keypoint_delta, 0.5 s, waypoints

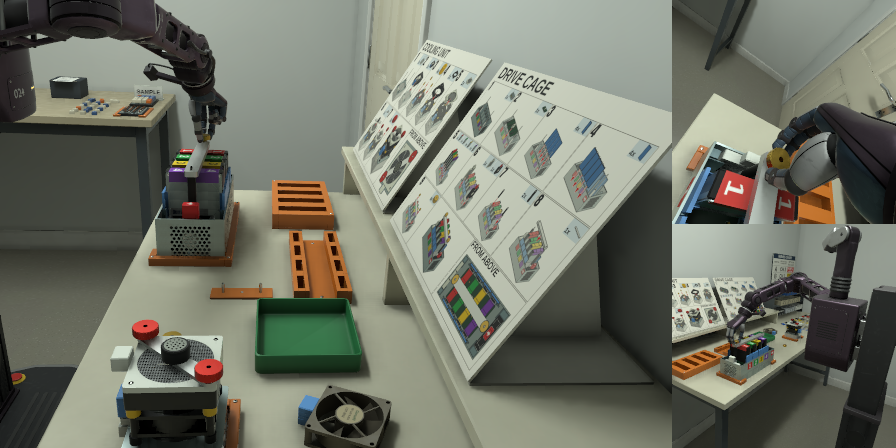R -259 281 1163, 0 100 -1, 16 1 99, 18, tips 13 23 104, 20 54 105, 5 54 106, -8 34 52, -18 33 47. Base. Camera 458, 2 37 93, 100 -6 0

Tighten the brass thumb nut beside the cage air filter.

R499500499487499527514499476t502516495i499492498m500490496r500500497l500501497 B500500500
